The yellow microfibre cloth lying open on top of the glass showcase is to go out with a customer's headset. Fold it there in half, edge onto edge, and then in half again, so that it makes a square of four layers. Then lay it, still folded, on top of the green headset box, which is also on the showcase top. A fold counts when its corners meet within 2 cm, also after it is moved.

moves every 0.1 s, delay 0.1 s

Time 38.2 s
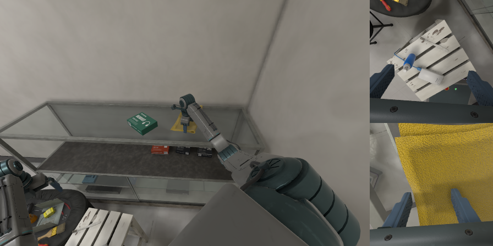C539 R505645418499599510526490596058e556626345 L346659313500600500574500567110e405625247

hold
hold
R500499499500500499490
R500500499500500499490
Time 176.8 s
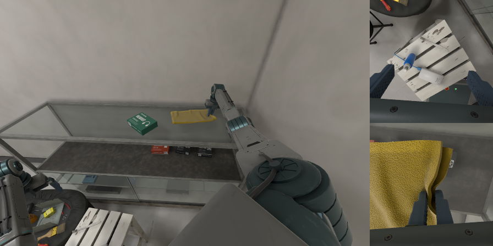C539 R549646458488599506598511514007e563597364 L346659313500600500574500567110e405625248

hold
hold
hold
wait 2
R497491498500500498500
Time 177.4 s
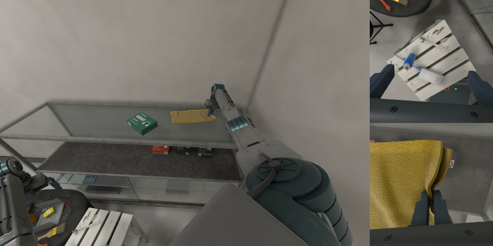C539 R549646457487599506598512514007e564597364 L346659313500600500574500567110e405625248

R493481497501500497500
R485468497502499496500
R479459496503499495500
R473454495503499494500
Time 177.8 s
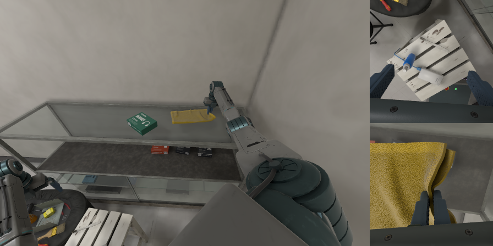C539 R545638456491599507599508514007e563597363 L346659313500600500574500567110e405625247

R468455495503500494500
R463459495503500494500
R460463496503500494500
R457468496503499494500
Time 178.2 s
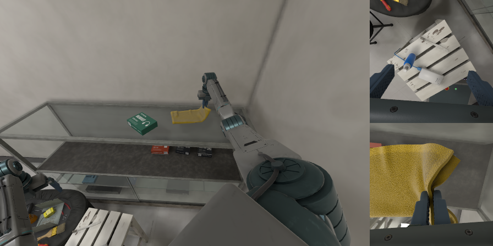C539 R535626456497599510599501515007e558597365 L346659313500600500574500567110e405625247

R457472495503499494500
R461477495503499495500
R469483495503499496500
R481490496
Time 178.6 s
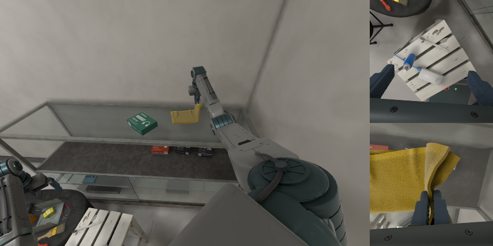C539 R520617455504599514599494516006e544595366 L346659313500600500574500567110e405625247

hold
hold
hold
hold
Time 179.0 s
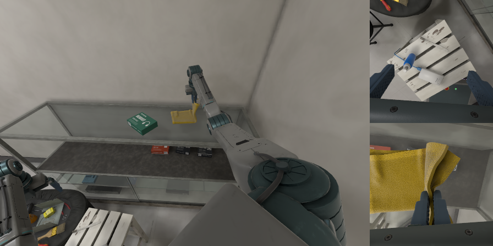C539 R518616454505599515598493516006e542595366 L346659313500600500574500567110e405625247

hold
hold
hold
hold
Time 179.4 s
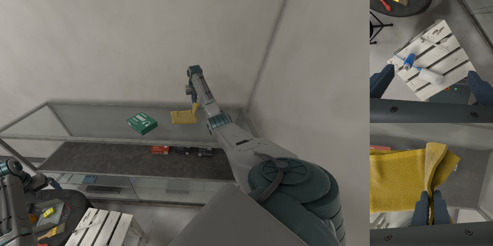C539 R518616454505599515598493516006e542595366 L346659313500600500574500567110e405625247

hold
hold
R494494497502500497500
R487492496504499494500
R477494495505499490500
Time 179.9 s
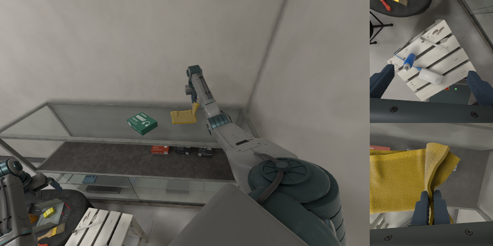C539 R517615454506599516598492516006e541596366 L346659313500600500574500567110e405625247

R471499495505499487500
R468504495504500484500
R468508495503500483500
R469512495503500484500
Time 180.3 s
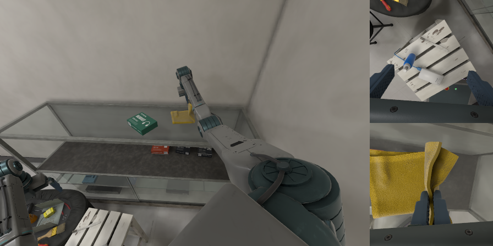C539 R508616453520596521596476516006e531597365 L346659313500600500574500567110e405625247

R471514496503500485500
R476514496502500487500
R482511496502500490500
R490506497
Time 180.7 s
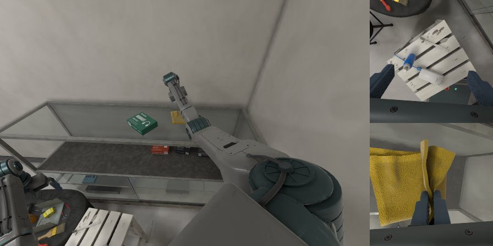C539 R499621453536591523591461515006e518597361 L346659313500600500574500567110e406625247

hold
hold
hold
hold
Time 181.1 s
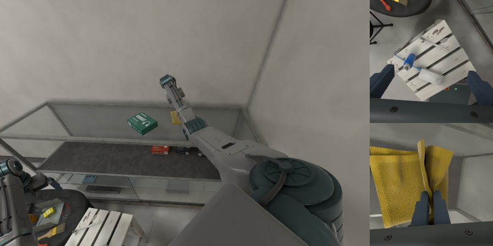C539 R497622452539589524589458515006e515597360 L346659313500600500574500567110e406625247

R500498498
R498500498500500499500
R494504498502499497500
R489511497503498496500
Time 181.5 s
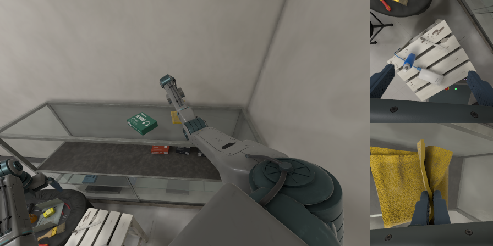C539 R496623453539589524589457515006e514597360 L346659313500600500574500567110e405625247

R485519496505497494500
R483525496505497493500
R482530497506497493500
R485531498505498495500
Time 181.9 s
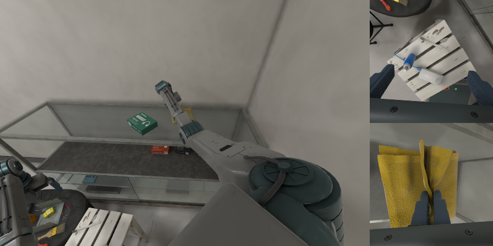C539 R492630452544585529586451515006e511600358 L346659313500600500574500567110e405625247

R489527498504498496500
R494519498
R497511498
hold
